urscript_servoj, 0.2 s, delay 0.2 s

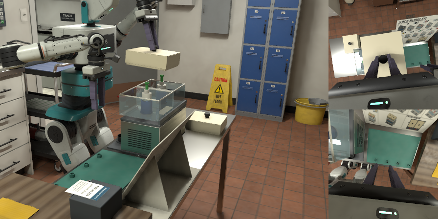R joints 108 83 -94 127 100 -100 45, 330 -356 272, 1 0 -100, -1 -100 0, 40. L joints 132 1 -93 74 115 -92 73, 447 -62 481, 30 -4 -95, -1 -100 3, 31. Torso joints 362. Base. Camera 1041 -1440 687, -34 88 -32, 93 37 3
servoj([1.8856, 1.4567, -1.6422, 2.2135, 1.7392, -1.7370, 0.7795]) # right
rq_move(175) # right
servoj([2.3044, 0.0218, -1.6231, 1.2976, 2.0083, -1.6124, 1.2778]) # left
rq_move(193) # left
set_torso([0.362])
set_base([0.000, 0.000, 0.0000])

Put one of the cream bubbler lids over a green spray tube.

servoj([1.8875, 1.4567, -1.6406, 2.2129, 1.7417, -1.7384, 0.7794]) # right
servoj([2.2414, -0.0559, -1.6697, 1.3788, 1.9696, -1.4850, 1.3983]) # left
rq_move(235) # left
